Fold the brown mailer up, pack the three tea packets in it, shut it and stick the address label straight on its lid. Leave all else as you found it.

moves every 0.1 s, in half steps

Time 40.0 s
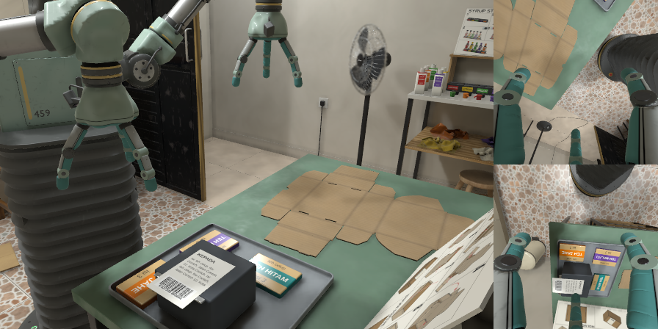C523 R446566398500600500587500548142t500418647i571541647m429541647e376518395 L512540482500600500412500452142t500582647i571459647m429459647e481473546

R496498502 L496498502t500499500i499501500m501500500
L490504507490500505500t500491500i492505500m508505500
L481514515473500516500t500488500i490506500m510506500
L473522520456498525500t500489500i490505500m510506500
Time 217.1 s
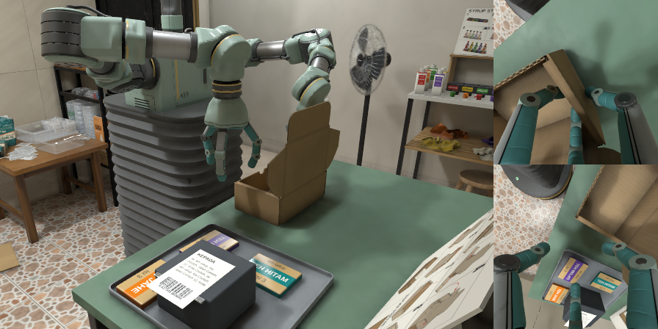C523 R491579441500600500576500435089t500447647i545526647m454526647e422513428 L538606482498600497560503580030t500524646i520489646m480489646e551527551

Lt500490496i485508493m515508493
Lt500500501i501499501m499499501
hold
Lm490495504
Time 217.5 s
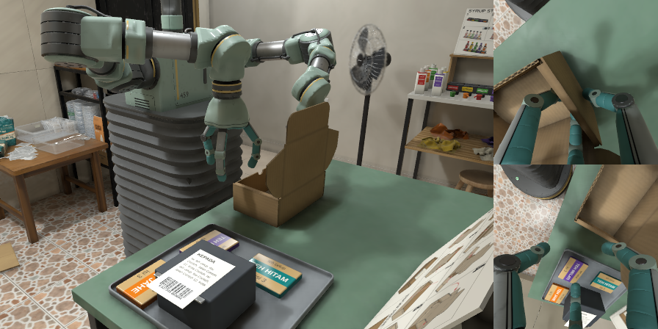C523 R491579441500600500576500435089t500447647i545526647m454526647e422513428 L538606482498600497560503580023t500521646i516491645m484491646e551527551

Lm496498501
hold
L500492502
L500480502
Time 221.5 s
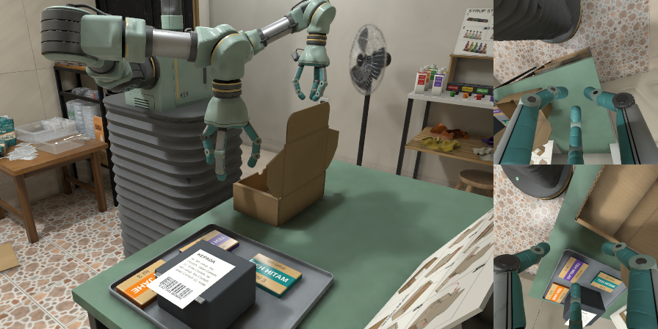C523 R490579441500600500576500435089t500447647i545526647m454526647e421513427 L548563545493599487543515589029t500523647i519489647m480489647e557503622

R496500494500500500500 B504462499
B505452499
B505448499
B504452499
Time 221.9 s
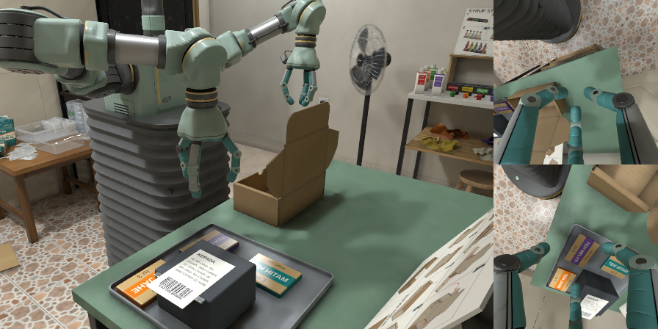C523 R479580420500600501576500435089t500447647i545526647m454526647e411514411 L537563525494599488544513589029t500523647i519489647m480489647e548502605

R501494510 B503463499
B502479500
hold
hold
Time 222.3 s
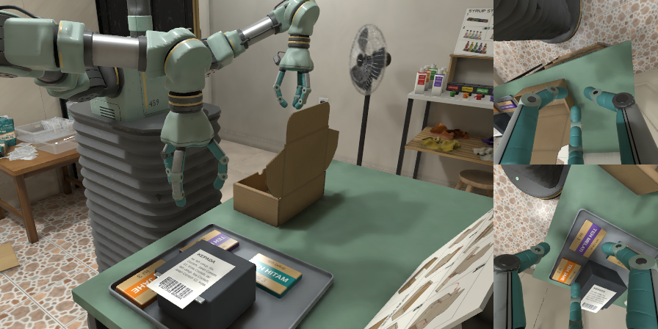C523 R475579414500600500576500435089t500447647i545526647m454526647e407513403 L533563519494599488544513589029t500523647i519489647m480489647e542503598

hold
hold
hold
hold
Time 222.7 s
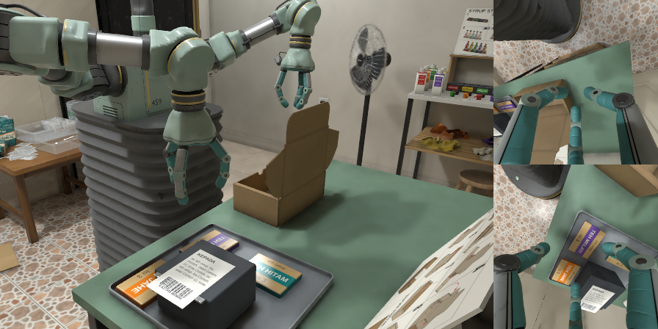C523 R475579415500600500576500435089t500447647i545526647m454526647e406513403 L533563519493599488544514589029t500523647i519489647m480489647e542503597

hold
hold
hold
Rt500517500i510506500m490506500
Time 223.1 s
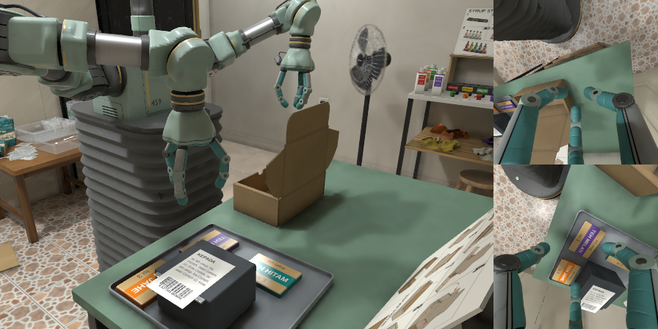C523 R475579415500600500576500435089t500447647i545526647m454526647e406513403 L533563520493599488544514589029t500523647i519489647m480489647e542503597

Rt500507504
Rt500517500i509505500m491505500
Rt500523494i507504500m493504500
Rt500524493i506503500m494504500
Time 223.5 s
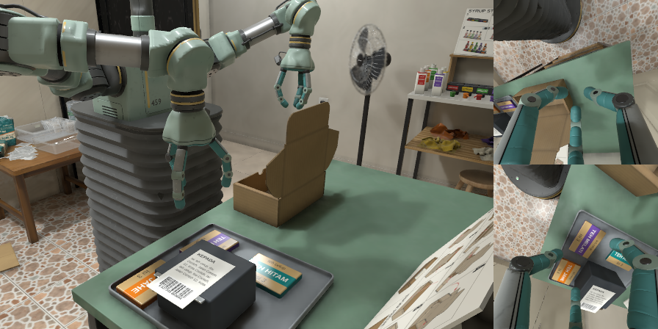C523 R475579415500600500576500435090t500474645i558533647m442533647e406513403 L533563519493599488544514589029t500523647i519489647m480489647e542503597

Rt500520493i506503500m495503500
Rt500516494i505503500m495503500
Rt500515494i505503500m495503500
Rt500514494i504503499m496503499
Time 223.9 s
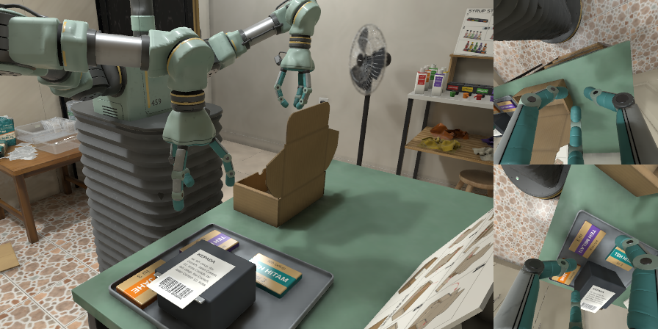C523 R475579415500600500576500435086t500496637i565537647m435537647e406513403 L533563520493599488544514589029t500523647i519489647m480489647e542503597

Rt500513494
Rt500512494
Rt500512493m499500500
Rt500512492
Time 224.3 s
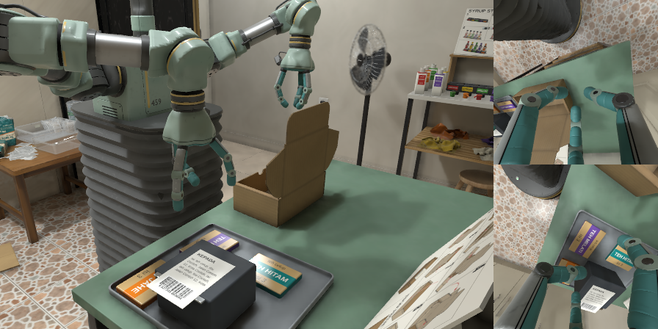C523 R475579415500600500576500435093t500512629i566539646m434538646e406513403 L533563520493599488544514589029t500523647i519489647m480489647e542503597

Rt500511492
hold
hold
R498498500
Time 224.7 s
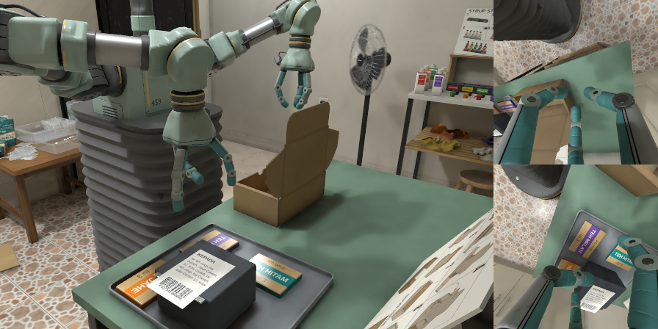C523 R475579415500600500576500435100t500521623i566539646m434538647e406513403 L533563520493599488544514589029t500523647i519489647m480489647e542503597

R496498500t500500497
Rt500499498
hold
Rt500500498
Rt500500497
hold
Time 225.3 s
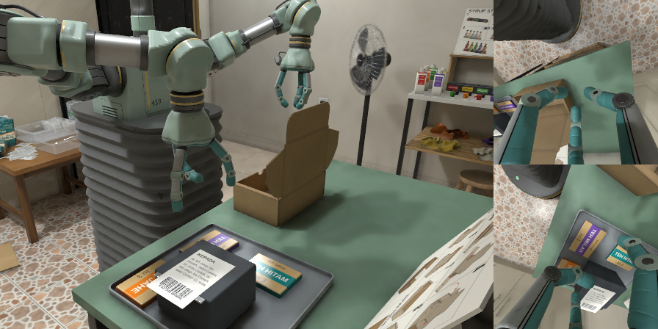C523 R475579415500600500576500435099t500520618i566539646m434538647e406513403 L533563520493599488544514589029t500523647i519489647m480489647e542503597

Rt500501497
R500524504
R505574512500498500500t500501498
R505616514t500500498
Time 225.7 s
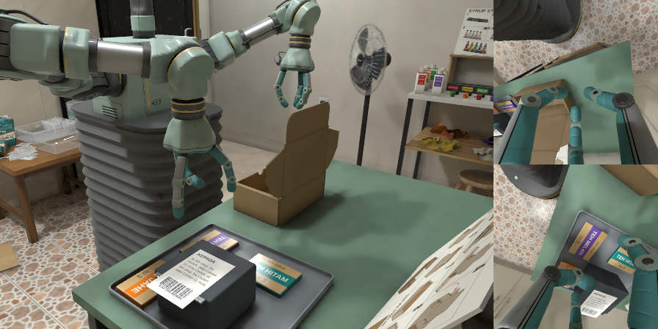C523 R476585416500600500576500435100t500521615i566539646m434538647e407515402 L533563520493599488544514589029t500523647i519489647m480489647e542503597

R505634512
R502612508t500499499
R500570506
R498532504t500499499
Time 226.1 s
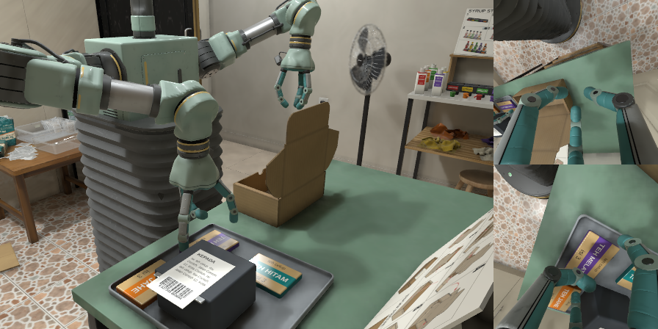C523 R476602417499600500577501436099t500520614i566539646m434538647e410525400 L533563519493599488544514589029t500523647i519489647m480489647e542503597

Rt500500499
Rt500500498
hold
Rt500500498
R498504500
R496516502t500501499
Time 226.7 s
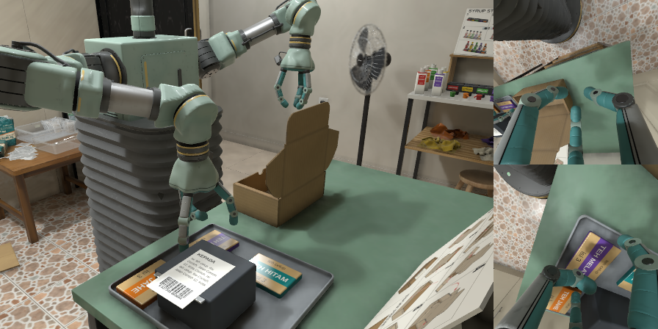C523 R476603417500600500577500436099t500521611i566539646m434538647e410526400 L533563520493599488544514589029t500523647i519489647m480489647e542503597

R494526502
R494528502t500500501
R494524498t500500501
R490514493t500500502
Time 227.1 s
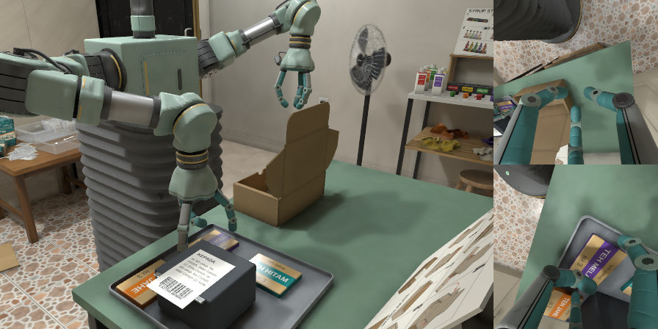C523 R476607417500600500577500436100t500521612i566539646m434538647e410529400 L533563520493599488544514589029t500523647i519489647m480489647e542503597

R489510489t500500501
R490512493t500500499
R494512498t500499499
hold
